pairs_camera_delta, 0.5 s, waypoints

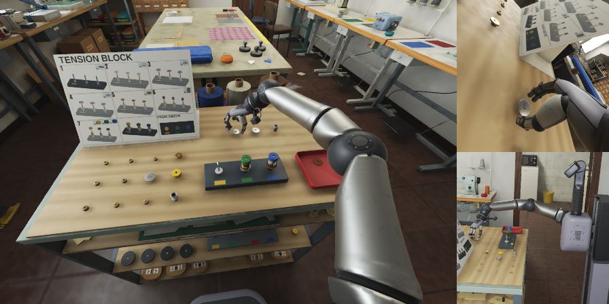R 28 -88 681, -1 68 74, -88 -36 31, 41, tips 13 13 105, 20 66 106, 5 66 105, -8 34 55. Base. Head -7 47. Camera 471, 0 -68 -73

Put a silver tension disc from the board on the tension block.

position x=+0 y=+6 z=+7 grip=-2 thumb thumb_x=+0 thumb_y=+3 thumb_z=+0 index index_x=+0 index_y=-3 index_z=+0 middle middle_x=+0 middle_y=-2 middle_z=+0 ring ring_x=+0 ring_y=+0 ring_z=+0 | base forward=+0 left=+0 turn_left=+0.0
